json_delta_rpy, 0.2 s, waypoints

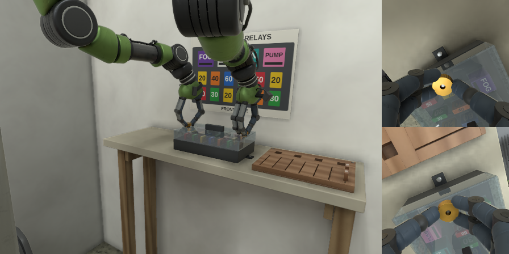R 596 -111 938, -7 2 -100, -95 30 7, 13, tips 0 -14 143, 12 15 146, -12 15 146. L 596 107 938, -5 4 -100, 81 -59 -6, 12, tips 0 15 143, 12 -14 145, -12 -16 146. Base. Camera -151 -390 1118, 82 53 -22, 55 -84 1

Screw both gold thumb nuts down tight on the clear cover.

{"right": {"position": {"x": 0.1, "y": -1.9, "z": 1.2}, "rotation": {"roll": 0.0, "pitch": -0.7, "yaw": -20.1}, "grip": 0.00, "thumb": {"thumb_x": 0.0, "thumb_y": 26.4, "thumb_z": -15.7}, "index": {"index_x": 0.0, "index_y": -24.2, "index_z": -11.1}, "middle": {"middle_x": 0.0, "middle_y": -24.8, "middle_z": -11.9}}, "left": {"position": {"x": -0.4, "y": -1.0, "z": 0.1}, "rotation": {"roll": 0.0, "pitch": 0.0, "yaw": -7.6}, "grip": 0.00, "thumb": {"thumb_x": 0.0, "thumb_y": -26.7, "thumb_z": -15.4}, "index": {"index_x": 0.0, "index_y": 23.4, "index_z": -10.9}, "middle": {"middle_x": 0.0, "middle_y": 24.8, "middle_z": -11.9}}, "base": {"forward": -0.1, "left": 0.1, "turn_left": 0.0}}
